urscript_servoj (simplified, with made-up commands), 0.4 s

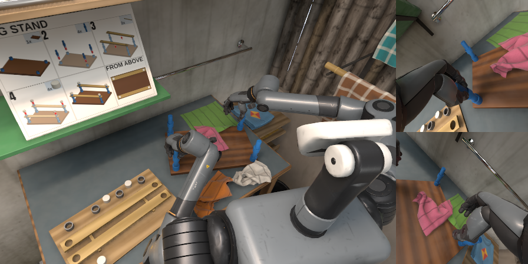R joints 82 62 -85 101 76 -42 29, 659 -107 991, 1 0 -100, 82 57 1, 46, tips 17 16 123, 26 78 124, 6 78 124, -15 78 121. L joints 14 14 -29 115 -17 -96 51, 548 159 919, 8 6 -100, -92 -38 -10, 11, tips 17 -31 123, 24 -56 124, 6 -60 124, -13 -52 121. Torso joints 657. Base. Camera -116 283 1730, 67 -20 -71, -23 -97 7
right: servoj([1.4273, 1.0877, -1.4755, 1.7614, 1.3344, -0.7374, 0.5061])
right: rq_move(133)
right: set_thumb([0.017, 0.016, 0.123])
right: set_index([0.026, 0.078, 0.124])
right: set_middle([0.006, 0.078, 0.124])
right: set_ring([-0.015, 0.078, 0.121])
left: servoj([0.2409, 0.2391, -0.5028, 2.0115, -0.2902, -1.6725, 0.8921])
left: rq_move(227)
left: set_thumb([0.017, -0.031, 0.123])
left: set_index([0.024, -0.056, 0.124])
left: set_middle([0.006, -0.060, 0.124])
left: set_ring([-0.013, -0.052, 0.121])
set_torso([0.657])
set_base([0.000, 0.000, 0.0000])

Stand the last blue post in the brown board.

right: servoj([1.4274, 1.0870, -1.4756, 1.7603, 1.3349, -0.7375, 0.5055])
right: set_middle([0.006, 0.079, 0.124])
right: set_ring([-0.016, 0.079, 0.121])
left: servoj([0.2393, 0.2394, -0.5036, 2.0105, -0.2905, -1.6706, 0.8930])
left: rq_move(217)
left: set_thumb([0.017, -0.029, 0.123])
left: set_index([0.024, -0.058, 0.125])
left: set_middle([0.006, -0.062, 0.125])
left: set_ring([-0.013, -0.054, 0.121])
set_base([0.000, 0.000, 0.0001])
